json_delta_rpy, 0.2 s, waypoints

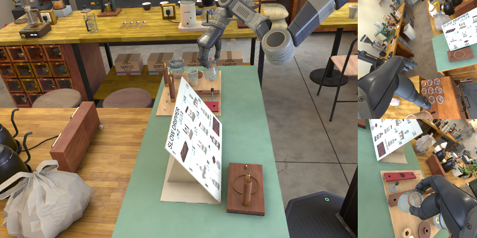R 485 -388 1066, 0 0 -100, 91 42 0, 34, tips 15 22 124, 24 72 125, 6 72 125, -10 43 56, -22 42 51. L 362 368 1349, 0 0 -100, -100 0 0, 96, tips 15 12 123, 21 -106 124, 4 -106 125, -13 -107 122, -28 -104 102. Base. Camera 827 661 1613, -14 -79 -60, -97 24 -8

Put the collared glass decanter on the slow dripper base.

{"right": {"position": {"x": 14.0, "y": 99.5, "z": 20.0}, "rotation": {"roll": -0.3, "pitch": 0.3, "yaw": 1.0}, "grip": 0.21, "thumb": {"thumb_x": 1.1, "thumb_y": 17.5, "thumb_z": -4.2}, "index": {"index_x": -1.2, "index_y": -7.7, "index_z": -0.9}, "middle": {"middle_x": -0.1, "middle_y": -8.3, "middle_z": -2.4}, "ring": {"ring_x": -0.3, "ring_y": -0.6, "ring_z": 0.1}, "little": {"little_x": 1.0, "little_y": -1.4, "little_z": 1.2}}, "left": {"position": {"x": -0.1, "y": 0.9, "z": -0.4}, "rotation": {"roll": 0.0, "pitch": -0.1, "yaw": 0.0}}, "base": {"forward": 0.0, "left": 0.3, "turn_left": 0.0}}
